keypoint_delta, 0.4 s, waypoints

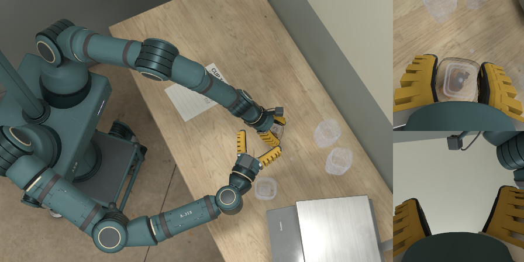R 168 1355 478, 48 -5 88, -87 12 48, 78. L 246 1537 572, 68 69 -22, -31 0 -95, 51. Camera 1642, -1 94 35, 100 1 0

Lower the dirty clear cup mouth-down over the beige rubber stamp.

R500500500496501502504500498 L500537500501501504498501495
